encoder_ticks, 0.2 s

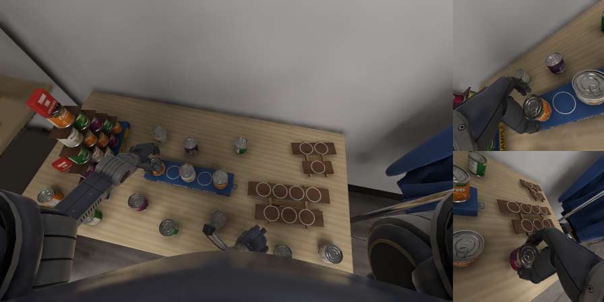R joints -7 -33 -52 93 -60 -91 120, 135 -72 69, 0 0 -100, 60 -80 0, 50, tips 16 15 124, 24 79 125, 6 80 125, -10 40 63, -21 39 57. L joints 100 44 -125 97 18 -38 30, 407 281 98, 0 0 -100, -100 5 0, 70, tips 15 -4 125, 24 -89 126, 6 -89 126, -10 -41 60, -22 -40 54. Torso joints 691. Base. Head 0 63. Camera 94 1 811, 45 0 -89, 0 -100 0
1970,1675,1454,3106,1371,1014,3412,50,16,15,124,24,79,125,6,80,125,-10,40,63,-21,39,57,3183,2544,627,3149,2255,1616,2387,70,15,-4,125,24,-89,126,6,-89,126,-10,-41,60,-22,-40,54,691,0,0,2048,2047,2765

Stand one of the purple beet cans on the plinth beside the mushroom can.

1965,1702,1424,3162,1371,984,3314,35,18,49,115,22,61,122,5,61,120,-10,40,61,-20,40,55,3139,2635,638,3193,2363,1632,2336,69,15,-5,125,24,-89,126,6,-88,126,-10,-41,64,-21,-39,59,690,0,0,2048,2047,2765
